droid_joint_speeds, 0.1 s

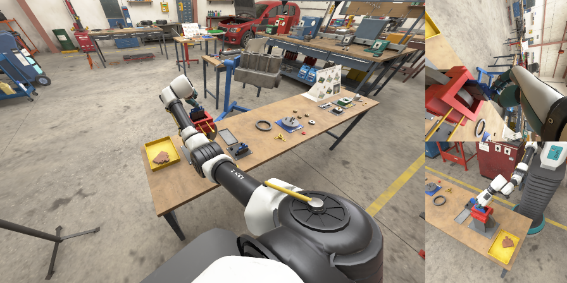R joints 57 4 58 -27 -75 -14, 678 -379 337, -4 -57 -82, 100 -6 0, 0, tips 15 39 124, 23 55 125, 6 54 125, -10 44 56, -22 42 51. Torso joints 403. Base. Head -35 44. Camera 66 -51 748, 57 -41 -71, -58 -81 1

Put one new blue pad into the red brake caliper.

[-0.04, 0.00, -0.09, -0.02, 0.11, 0.06, 1.00, 0.000, 0.000, 0.000, 0.000, 0.000, 0.000, 0.000, 0.000, 0.000, 0.000, 0.000, 0.000, 0.000, 0.000, 0.000, 0.000, 0.000, 0.000, 0.00, 0.00, 0.00]
